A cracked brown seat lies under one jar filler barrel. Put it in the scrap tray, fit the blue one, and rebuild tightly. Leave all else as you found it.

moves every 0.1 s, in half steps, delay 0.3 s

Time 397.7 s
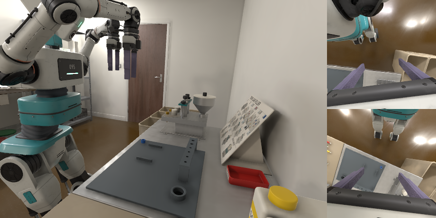C515 R466521450500600500504500600128e424465389 L427515522500600500504500600128e376460575

hold
B505500496
B517500487
B532499476
B545499466
R506504497 B553498460
L502500498 B555498458
L500500498 B550498462
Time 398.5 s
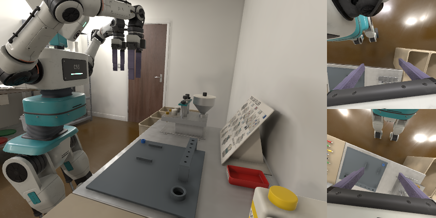C515 R477521442500600500511500599128e431465383 L443515516501600500511500599128e396460573

B541499469
B527499479
B511500490
R494496503 L494498503
hold
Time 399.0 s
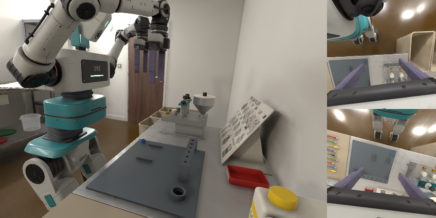C515 R499521423500600500524500597128e445466371 L475515501500600500524500597128e435460564

hold
hold
hold
hold
R487500487 L500500500500500500460
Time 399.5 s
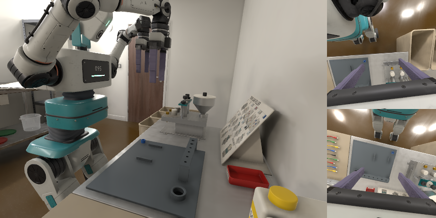C515 R498521424500600500524500597128e445465372 L475515501500600500524500597128e435460564

R473500467 L500500500500500500460
R459500446 L500500498500500500460
R446500433
R441498426e443500426 L500500500
R437498424e439502428
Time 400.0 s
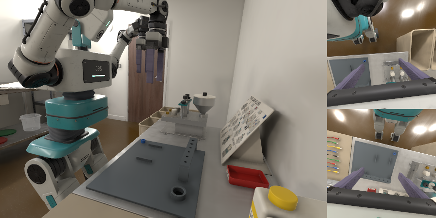C515 R493521417500600500524500597128e441465363 L475515501500600500524500597128e435460564

R437500424e438512430
R437500424e438518434 L500500500500500500460
R437500422e436524438 L500500500500500500460
R437498422e433528441 L500500500500500500468
R439500426e437532448
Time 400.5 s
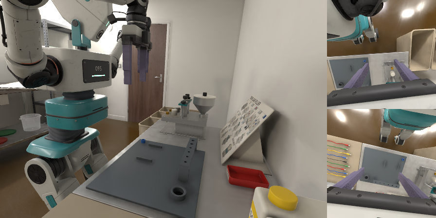C515 R475521396501600500524499597128e423468343 L475515501500600500524500597075e435460564

R444500432e442534456
R457500448e455528470 L500500500
R471498463
R488498483
R496500496
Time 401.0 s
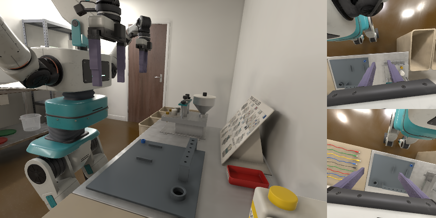C515 R460521378501600501524499597128e406477330 L475515501500600499524501597043e435460564

hold
hold
hold
L500500502
L504498504498496500500
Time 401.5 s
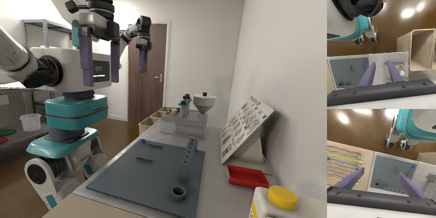C515 R458521376500600500524500597128e405478329 L475515501500600500524500597043e435460564

L507494509496492498500
L511492513492486497500
L514490517490482499500e486514519
L518488524486480499500e480518522
L519488528484476497500e479526528
L521488532482474498500e481534530
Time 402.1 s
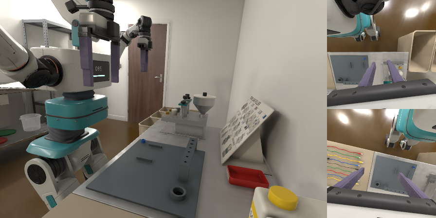C515 R458521376500600500524500597128e405478329 L477513504501600494515506599043e433463568

L523490536480472500500e483540533
L524492538478468500500e483544535
L526494541476466502500e485550535
L528500543473468506500e491556533
L528506541471468507500e495562532
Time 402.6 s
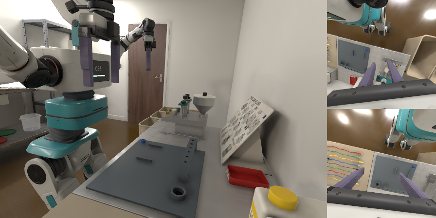C515 R458521376500600500524500597128e405478329 L483510513506597476489525596043e428473577

L531510537471468509500e501566528
L533516533471470513500
L534524527470472517500
L537530518472476519500e529568515
L540534506474480520500e537570510
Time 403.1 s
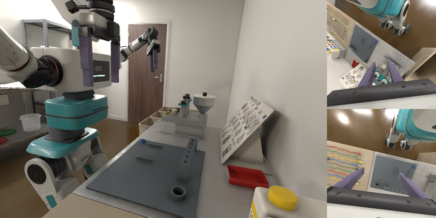C515 R458521376500600500524500597128e405478329 L492512524509587451458548577043e428492585

L541538492476482524500e548564503
L542540480479486526500e557558497
L543540468483490527500e566554486
Re500500500 L544538456489494527500e572546479
L541534446496496526500e575532475
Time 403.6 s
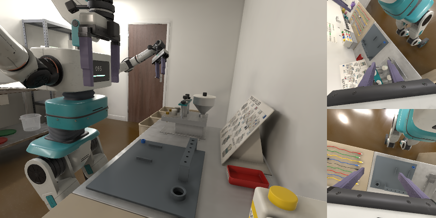C515 R458521376500600500524500597128e405478329 L503522524502573432434552554043e439510587

Re500500500 L542528436500498526500e580516465
R500500498 L539528431506498525500e578504461
L534522433512498521500e574492457
Re500498500 L530518435518498518500e569478452
Re500500502 L528514438523498516500e563464450
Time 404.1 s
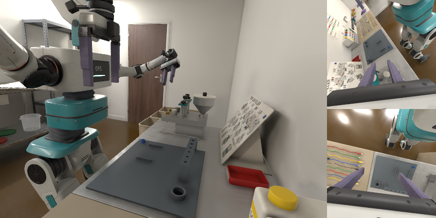C515 R458521375500600500524500597128e405478329 L514530508486570430421535550043e460517578

L527510444525496512500e555456449
L526506454529494507500e545450450
L527502466532492501500e537444451
L528500477532490499500e529442452
L529498489530490497500e520442456
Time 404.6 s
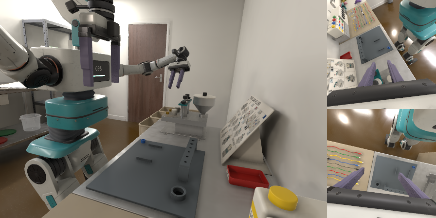C515 R458521375500600500524500597128e404477329 L522534492477581447416511553043e477507564

L528494499531490495500e510444461
L527490509529490491500e505444464
L529486517527488491500e501448468
L528484521525488490500e497452472
L526482525523490490500e494454473
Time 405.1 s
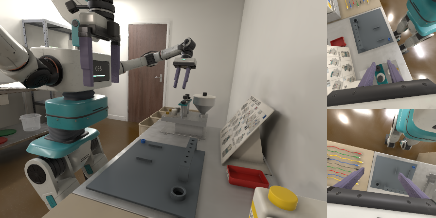C515 R458521375500600500524500597128e404478329 L530533490484594471412499547043e482491551

L524480526521490490500e492460477
L520480526519490490500e494464479
L518480524517492492500e494470481
L514482521513494493500e493476485
L512484517511494495500e493480487
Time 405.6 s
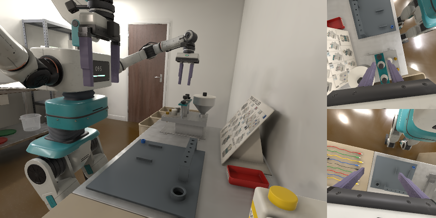C515 R458521375500600500524500597128e404478329 L537528496495599491407498537043e481480544

L509488513509494495500
L505492509
L502498504502500498500
hold
L500500500
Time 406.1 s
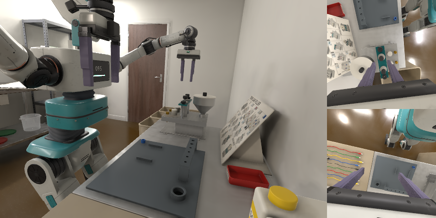C515 R458521375500600500524500597128e404477329 L540524501500600499405500532043e479475542

hold
hold
L500518500500498500500
L502538502
L504550502
L502554502
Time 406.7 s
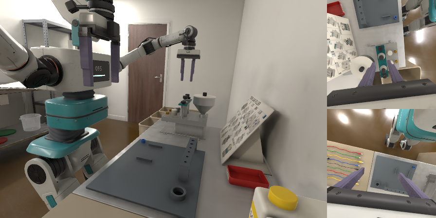C515 R458521375500600500524500597128e404477329 L540525501500600500405500532043e479476542

L500556500
L500558500e503516510
L500556500e503514508
L500552500e505516509
L500544500
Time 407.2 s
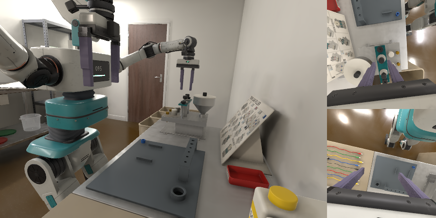C515 R458521375500600500524500597128e404478329 L540540501500600500405500531043e480481546

L500536500
L500520500
hold
L500500500
hold
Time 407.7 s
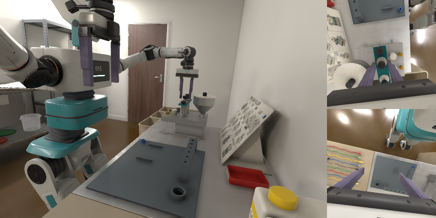C515 R458521375500600500524500597128e404478329 L540551501500600500405500531043e481485548

L500500500500500502460
L500500500500500502460
L500500500500500500460
hold
L500498500500500500469
hold
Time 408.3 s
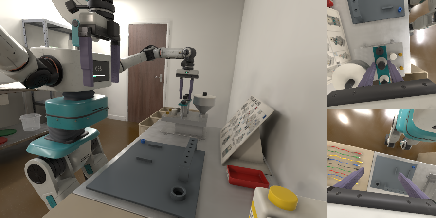C515 R458521375500600500524500597128e404478329 L540551501499600500405500531031e481485548

L500496500
L500480500
L500460500
L500446500
L500440498
L500432496
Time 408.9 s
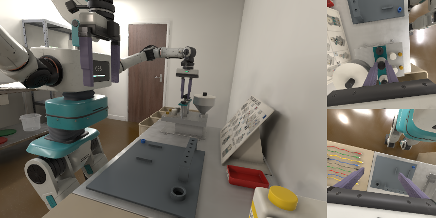C515 R458521375500600500524500597128e404478329 L540548501499600500405500532026e481483547

L497428490
L487424463e495462463
L476430431e497458449
L470464409
L469510403
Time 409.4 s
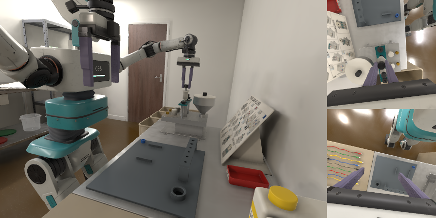C515 R458521375500600500524500597128e404477329 L539530499499600499405500531026e480476541

L475562419
L481598442
L487618463e518530504
L492624477
L495626485
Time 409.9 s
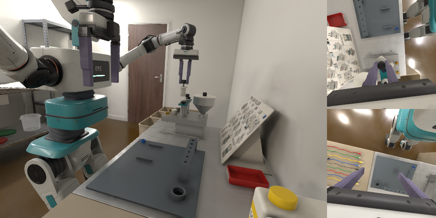C515 R458521375500600500524500597128e404478329 L532532476500600501405499532026e483475532

L497624492
L497616494
L498604496e517536494
L500578498
L500550500
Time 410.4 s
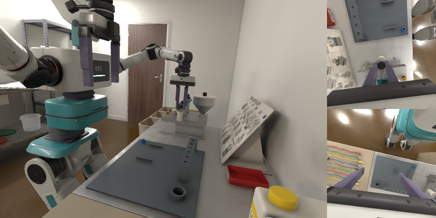C515 R458521375500600500524500597128e404478329 L530566471499600500405499531026e489487532

L500524500
hold
hold
hold
hold
